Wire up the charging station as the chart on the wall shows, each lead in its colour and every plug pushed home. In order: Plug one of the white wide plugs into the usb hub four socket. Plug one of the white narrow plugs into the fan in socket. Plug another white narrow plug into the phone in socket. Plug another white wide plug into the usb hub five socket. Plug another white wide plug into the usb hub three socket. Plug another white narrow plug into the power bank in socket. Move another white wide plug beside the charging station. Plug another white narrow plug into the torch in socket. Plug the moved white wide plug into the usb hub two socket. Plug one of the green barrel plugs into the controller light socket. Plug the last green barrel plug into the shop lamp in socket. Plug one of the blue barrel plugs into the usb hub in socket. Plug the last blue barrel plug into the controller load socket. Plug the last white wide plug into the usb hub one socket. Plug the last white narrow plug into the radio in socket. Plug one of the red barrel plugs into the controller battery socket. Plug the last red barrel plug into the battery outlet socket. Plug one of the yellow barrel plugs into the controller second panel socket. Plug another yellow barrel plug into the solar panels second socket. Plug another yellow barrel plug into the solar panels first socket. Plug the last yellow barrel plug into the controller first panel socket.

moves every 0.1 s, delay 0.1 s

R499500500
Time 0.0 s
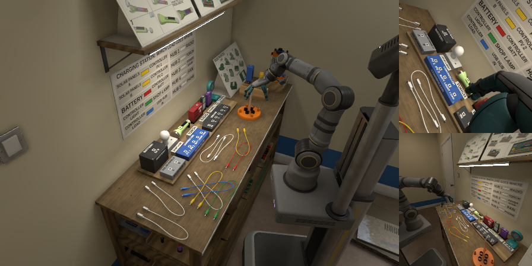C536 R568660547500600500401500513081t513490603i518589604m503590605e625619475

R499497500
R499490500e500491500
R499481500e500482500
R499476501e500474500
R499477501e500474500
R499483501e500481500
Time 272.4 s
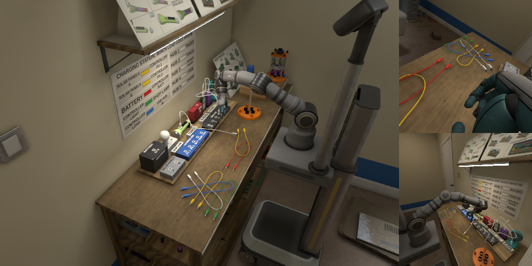C536 R537707584532594487462500407014t514521590i514557592m505537562e572644553

R503551510
R501541503
R500530501
R500518501
hold
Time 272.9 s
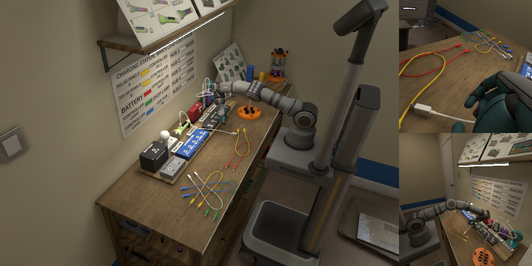C536 R539727589536592488470500405014t514521590i514557592m505537562e570658561

hold
hold
hold
R508505494500496500500t500502500i500499499
R517511488500492500500t500503499i500496498m500500499
R526519481500487500500t500502500i500498500m499500500
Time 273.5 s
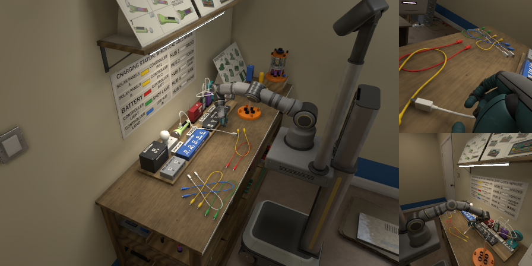C536 R539729589536593489470500404014t514521590i514557592m505537562e569659561

R530524478500485500500t500502500i500498500m499500500
R526527482500487500500t501506498i501494498m500500498
R519526488t500500501i500499500m501500500
R511521495500496500500t500504499i501495499m501500499
R505514498t500498501i500502501m500500502
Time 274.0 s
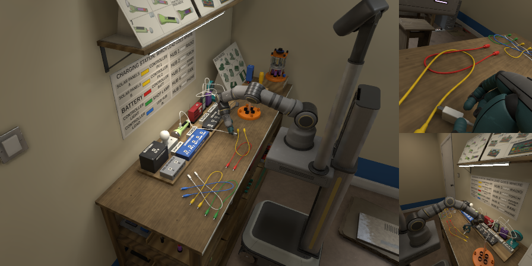C536 R549739581537593495487500401006t515526589i515552590m505536561e567656553

R502508500
R500503500t500498501i499503501
hold
hold
Rt500502500i500498500
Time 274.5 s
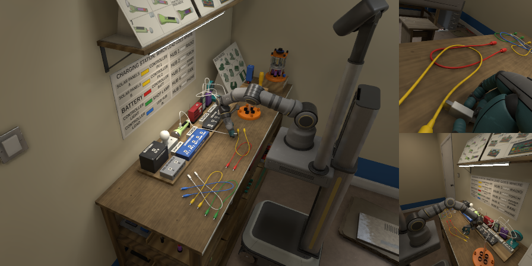C536 R551743581537593495489500401008t515524590i515554591m505536563e566658553

Rt500505500i500495500
hold
Ri501495500
Ri501495500
Rt500497500i500497500
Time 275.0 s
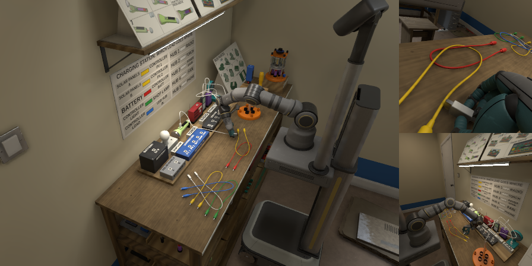C536 R550743581537593495489500401002t515529591i515549592m505536563e566658553

Rt500501498i500497498m500500499
Rt501507495i501493495m500500497
Rt501512493i502491493
Rt501510495i502491495m500500497
Rt501512495i502489495m500500497
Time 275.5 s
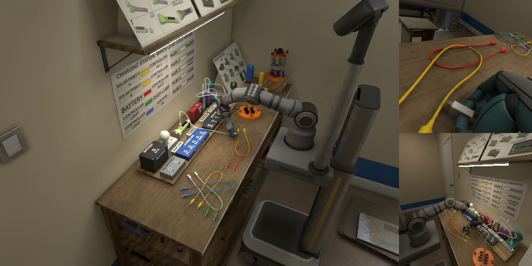C536 R550743581537593495489500401001t515528589i516547591m505537560e566658553

Ri502489494
Rm500500497
R500497500t502512494i501488493
R500494500
R500487501m500500498
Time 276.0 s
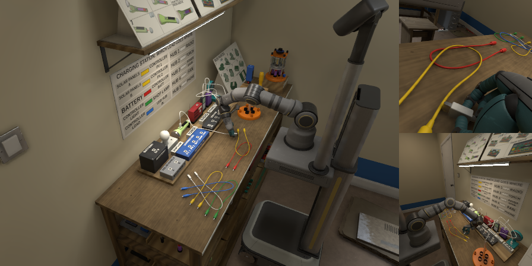C536 R550742581537593495489500401000t514529590i516547592m505537556e566658553

R500480501
R501471501
R501465500m500501498
R500466500
R500472500
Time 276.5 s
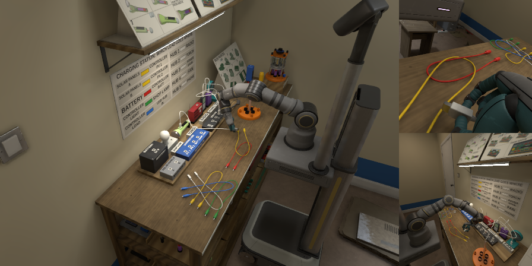C536 R551732581537593496489500401001t515529590i517547592m505537554e567652551

R500483500
hold
hold
hold
R499501498500504499500
R497503496500508499500
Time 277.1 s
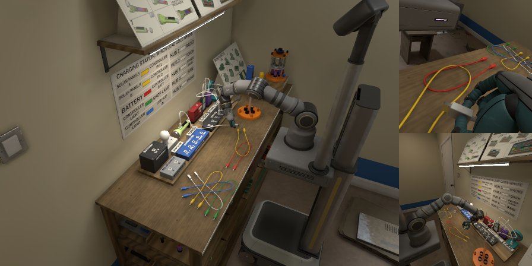C536 R550727581537593496489500401001t515529590i517547592m505538553e569648550

R495506493500514499500
R493508491500517500500
R492510489500520500500
R492510488500521500500
R492510488500521499500
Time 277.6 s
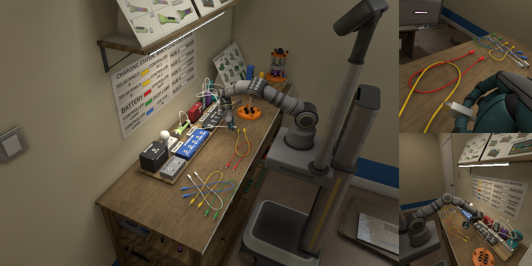C536 R548729578537592489470500404001t515529590i517547592m505538553e569648550

R492510488500521499500
R492509488499521500500
R492509488499521500500
R492508489499521500500
R492508489500521499500
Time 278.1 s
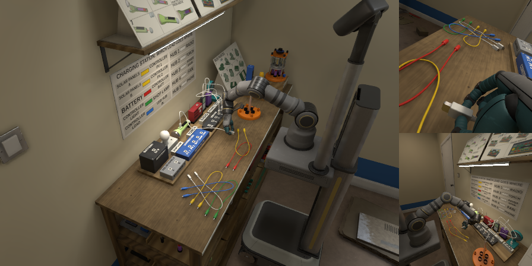C536 R545733572532592477443500418001t515529590i517547592m505538553e569646548

R492508489500521499500
R492508488500521500500t503512494i501488492
R492508488499520500500
R493508489499519500500
R494510491499516500500
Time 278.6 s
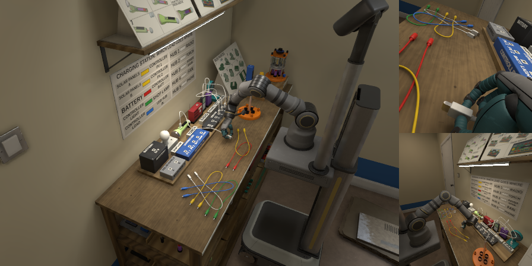C536 R541737567525592468421500439001t515529590i517547592m505538553e570643546

R496512493500513500500
R497512496500508500500
R499511498
R500507500497501499500
R500504501493500497500
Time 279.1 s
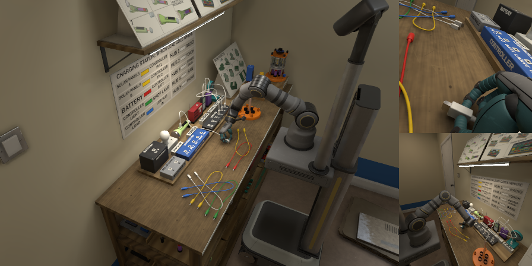C536 R539742564519591464412500453001t515529590i517547592m505538553e569643545

R500502501488500493500
R500501501484500491500
R500501501481500490500
R501500501479500489500
R501501501480501489500
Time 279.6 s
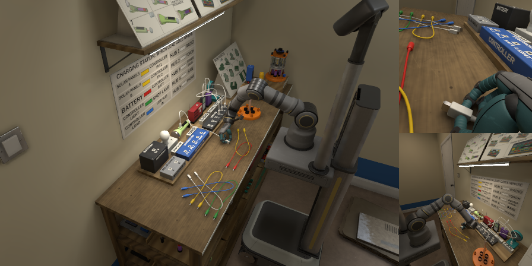C536 R539743563527582449412500453001t515529590i517547592m505538553e568650551

R501501501481500490500
R500501501484500492500
R500501500487500494500
R500500500492501496500
hold
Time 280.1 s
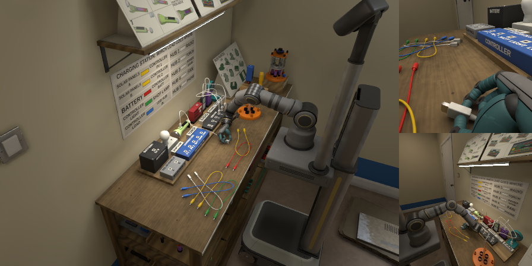C536 R539742563537562430412500453001t516529590i517547592m505538553e568661559

R500496500
R500491500
R500482500
R501475500
R500473500
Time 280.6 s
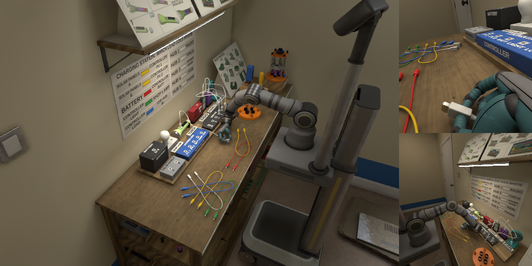C536 R539740563537559428411500454001t516529590i517547592m505538553e568661559

R500475500t503512494
R500484500
R500491501
hold
hold
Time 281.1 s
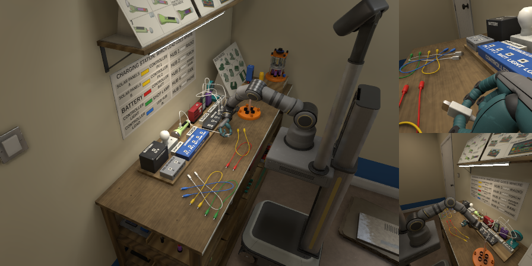C536 R539731563537559428411500454001t516529590i517546592m505538553e569654557

hold
R500497503503501502500
R501493506507503504500
R501487510512506506500
R501484513515508507500
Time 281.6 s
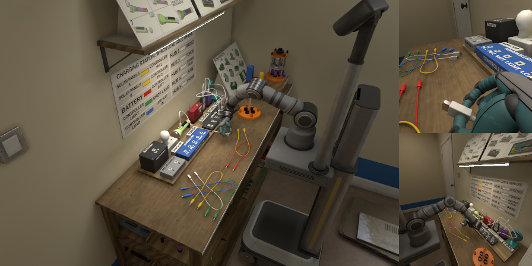C536 R539730564534563430410500456001t516529590i517546592m505538553e570653557

R500481515517509508500
R500481516519509508500
R500481516519509507500
R501481516519509507500
R501481516519509506500
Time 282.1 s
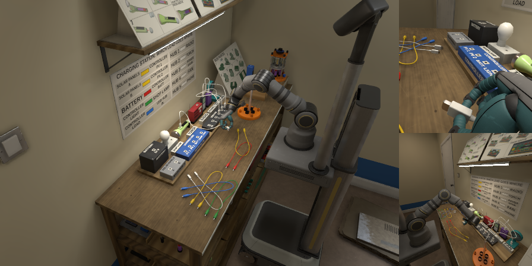C536 R539723571518582445405500468001t517529590i517546592m505538553e574639551

R501481516520509506500
R500481515520509505500
R500481515520509505500e520475477
R500481515520509504500
R500482515520509504500
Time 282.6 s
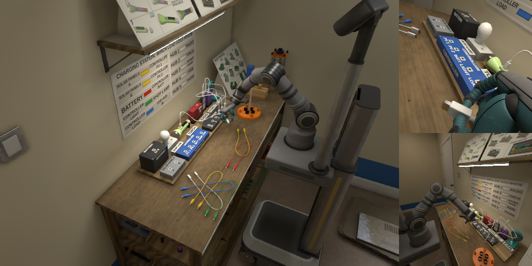C536 R538716578505595470402499481001t517529590i517546592m505538553e582627542

R500484516520509503500
R500486516520509503500
R499489516521509502500
R499493516521509502500
R498496516521509501500
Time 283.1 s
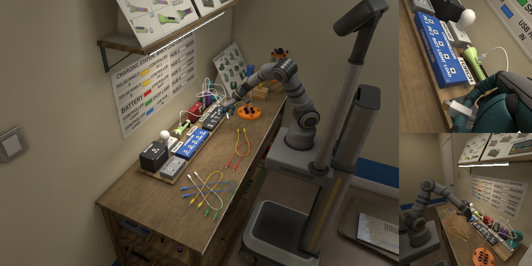C536 R538710585499600499400499494001t517529590i517546592m505538553e591618534

R498499516521510501500
R498500516521510500500t502512495i501488491
R498501516521510500500
R498501516520510499500e500500489
R498501516520510498500e492505483
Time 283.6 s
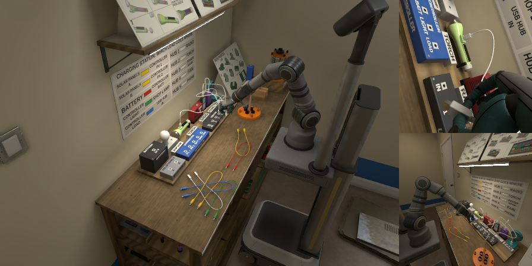C536 R537709593500596529400498507001t517528591i516546592m505538553e597615530

R499502516520510497500
R499502516520510496500
R498502516521510496500
R497501516521509496500
R496500516521509496500
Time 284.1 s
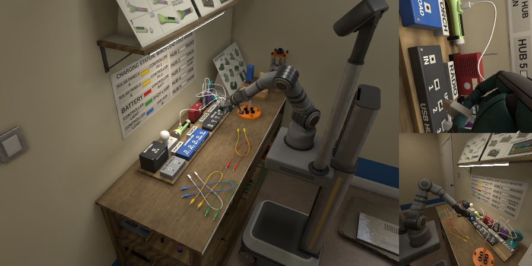C536 R537710600511584554402499521001t517528591i516546591m505538553e589621519

R496499517521509496500
R497500517521510495500
R496502517521510495500
R492505518520510494500
R488508520519509494500
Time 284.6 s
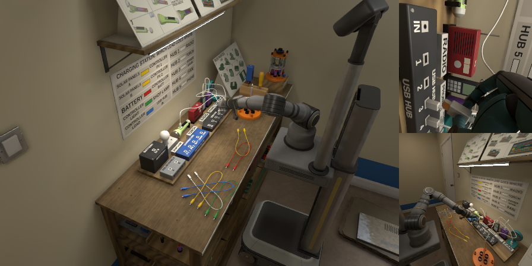C536 R536710608525563573406498534001t517528591i516546591m505538553e576642502

R481514521514507495500
R476519520508504497500
R476518516
R481514512
R489508506
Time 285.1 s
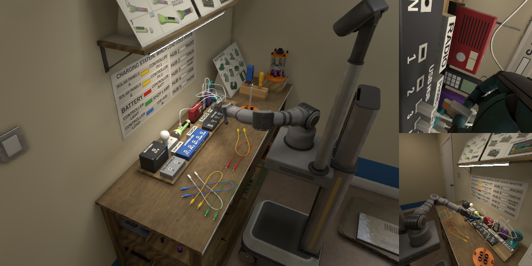C536 R528715616534550580409497541001t517529591i516546591m505538553e568661502

R495504503
hold
Rt500512494i502489493
hold
hold
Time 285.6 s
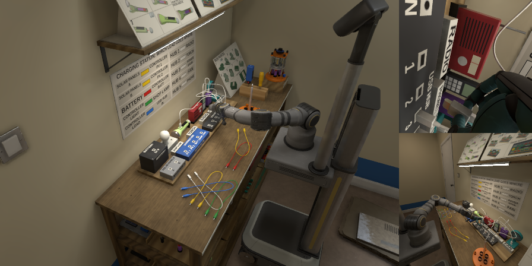C536 R526717617534550580409497541000t517529591i516546591m505538553e566663504

hold
R500504499501499496500
R500509497502498493500
R499514496502498490500
R499516496502498490500
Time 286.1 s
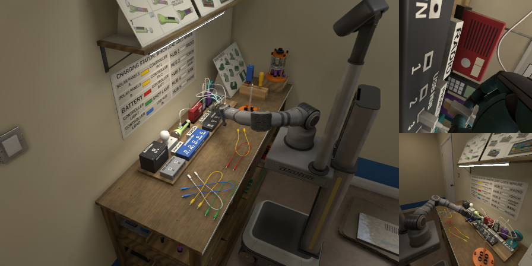C536 R526719616535547581408501540001t517529591i516546591m505538553e566664504

R500514498502498492500
R500512500501499496500
R500507501
hold
R500501501
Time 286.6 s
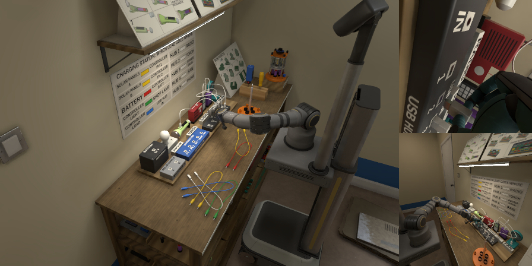C536 R526724615538542582408508538001t517529591i516546591m505538553e566667504

hold
hold
R500502502499503500500
R499503504498505499500
R499503505498505499500
R499502505
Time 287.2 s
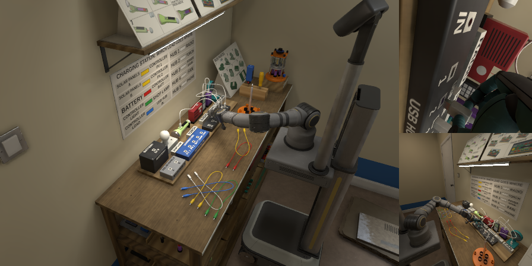C536 R526725616541543581409509541001t517528591i516546592m505538553e565666506

R499502504499501500500t499512493
R500502503
R500502502
R500502501
R500503500
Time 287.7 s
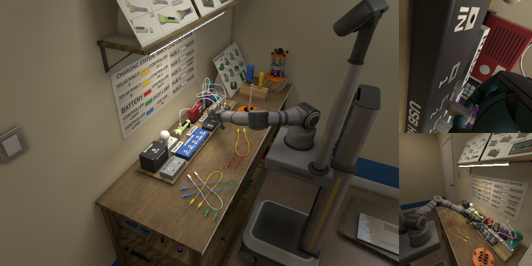C536 R525725617542544579410509543001t517528591i516546592m505538553e564665509

R501503499
R501503499
hold
hold
hold
hold
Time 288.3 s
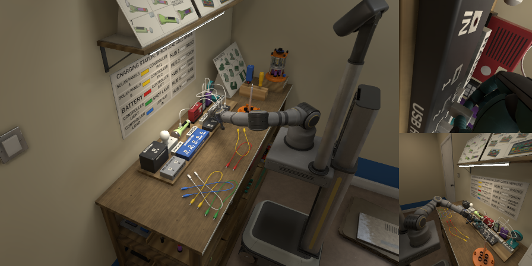C536 R526726617542544579410509543001t516528591i515547592m505538553e564666508

R501503500t501515492i503486491
R501504500t502522486i505481484
R501505500t502523484i505479482
R501506500t503524483i506478481
R501507500
R501507500
hold
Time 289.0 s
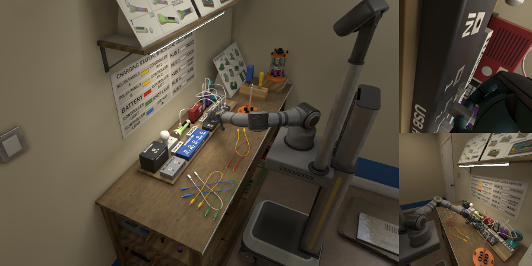C536 R526727616542544579410509543001t516529591i515547592m505538553e564667508

hold
hold
hold
hold
R501504500
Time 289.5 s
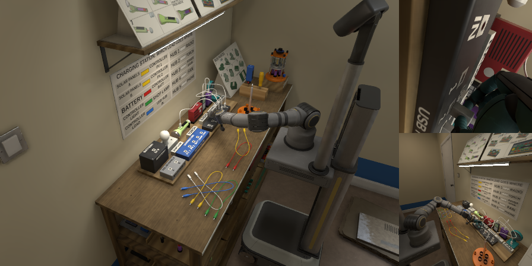C536 R526728616542544579410509543001t515529591i515547592m505538553e564667508

R501506500
R501507500
R501507500
hold
hold
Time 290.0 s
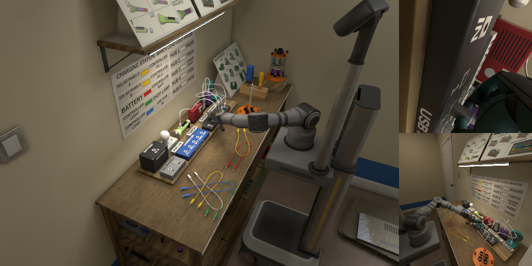C536 R526728616542544579410509543001t515529591i515547592m505538553e564668508

R501504500
R501502500
R501500500
R501499501
R500498501
R501497501
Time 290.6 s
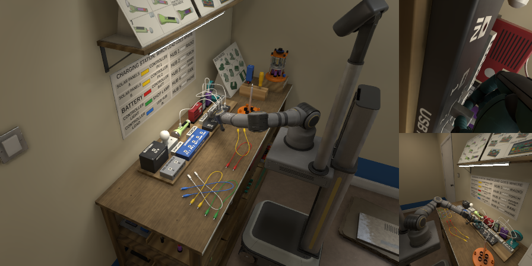C536 R526728616542544579410509543001t515529591i515547592m505538553e564668508

hold
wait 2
R501500500t502519487i504482487
R501501500t500507496i501493496
R500502500t500499500i500501500
Rt500498500
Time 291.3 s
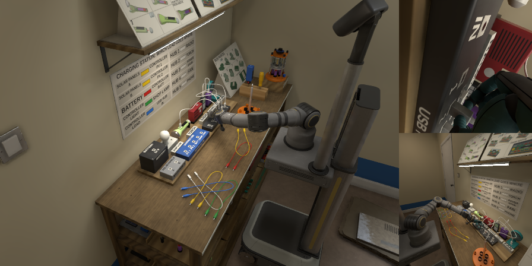C536 R526728616542544579410509543001t516529591i515547592m505538553e564667508

R498499497t500497500i500502500
R496495492i500502500
R493485486499500501500t500495500i499507500m500500501
R491475482499500502500t499493500i499509499m500499505
R492460485497500504500t499495500m500500505
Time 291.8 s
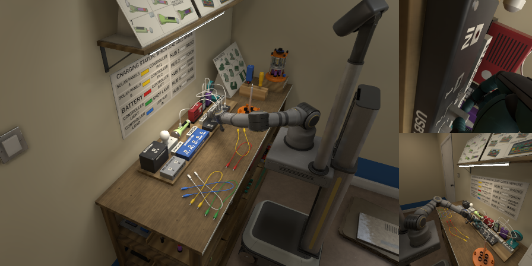C536 R524726614542544579410509543006t515526591i515550592m505538553e565666507

R495449490496501506500m500500505
R499441496495501507500m500500505
R501439498493501508500
R506441498490501509500t500500499m500500503
R511447497487501511500
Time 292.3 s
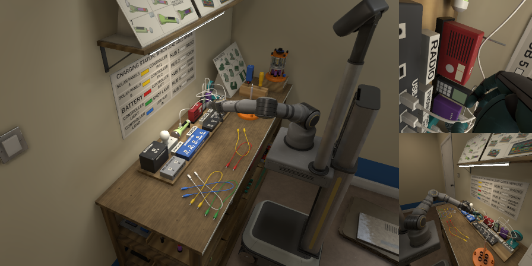C536 R522706609538552576410504543014t514521591i514558591m505537561e571646507

R515460495484501511500m500500501
R518473494482500510500
R520484493481500509500
R521490492480500509500
R521492491480501509500
